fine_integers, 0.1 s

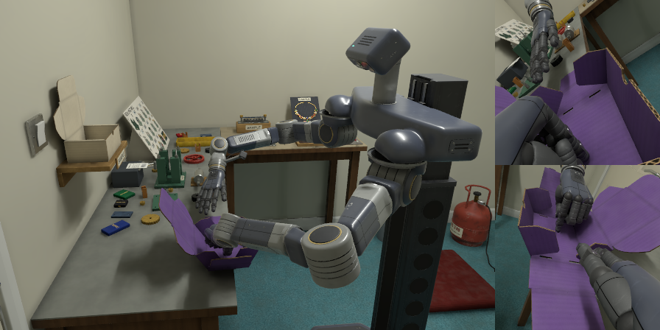R 475 -217 834, -16 26 -95, 39 91 18, 29, tips 55 104 74, 27 143 97, 5 154 102, -18 146 97, -39 123 85. L 474 27 814, 4 -25 -97, -16 95 -25, 0, tips 21 -44 80, 17 -48 125, 6 -43 75, -10 -41 66, -22 -39 60. Base. Camera 492 1001 1466, -8 -93 -36, -100 9 0
47457,-21714,83394,-5515,-28647,-3308,2925,5547,10412,7421,2705,14293,9741,456,15379,10164,-1791,14569,9699,-3948,12322,8470,47414,2681,81431,-2546,30888,-3964,0,2085,-4398,8023,1708,-4845,12465,602,-4336,7462,-999,-4053,6623,-2198,-3908,6001,0,0,0

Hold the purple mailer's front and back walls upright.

47898,-20975,83618,-6832,-27231,-3853,2959,5533,10387,7418,2706,14299,9636,456,15410,10094,-1804,14703,9581,-3987,12310,8440,47422,2602,80162,-2505,30918,-3737,0,2084,-4413,8009,1413,-6316,12755,594,-4331,7541,-1009,-4007,6702,-2216,-3863,6018,10,2,1
